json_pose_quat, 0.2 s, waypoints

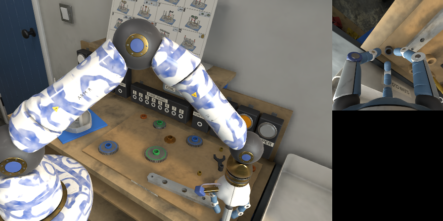R 358 -399 60, 0 0 -100, 97 22 0, 34, tips 0 -25 147, 22 12 147, -22 13 147. Base. Camera -122 -467 685, 72 43 -55, 54 -84 7
{"arm": {"position": [0.358, -0.399, 0.060], "rotation": [0.002, 0.623, 0.782, 0.000], "gripper": 0.034, "thumb": [0.000, -0.025, 0.147], "index": [0.022, 0.012, 0.147], "middle": [-0.022, 0.013, 0.147]}, "base": [0.000, 0.000, 0.000]}

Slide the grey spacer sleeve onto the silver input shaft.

{"arm": {"position": [0.361, -0.400, 0.053]}}
